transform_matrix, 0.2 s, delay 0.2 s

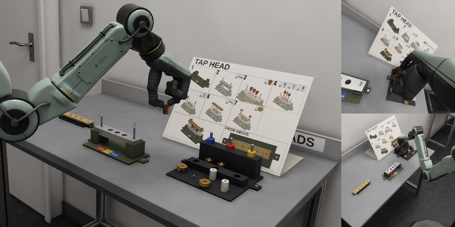R 630 -170 171, 1 -1 -100, 99 -11 1, 7, tips 22 37 129, 24 72 131, 8 54 76, -13 52 68. Camera -70 -858 453, 69 66 -29, 71 -71 6
matrix: 0.113 0.994 0.005 0.630 0.993 -0.113 -0.012 -0.170 -0.011 0.007 -1.000 0.171; gripper: 0.007; thumb: 0.022 0.037 0.129; index: 0.024 0.072 0.131; middle: 0.008 0.054 0.076; ring: -0.013 0.052 0.068

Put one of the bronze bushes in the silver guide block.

matrix: -0.190 0.982 -0.004 0.603 0.982 0.190 0.003 -0.083 0.004 -0.003 -1.000 0.164; gripper: 0.000; thumb: 0.023 0.047 0.125; index: 0.025 0.061 0.126
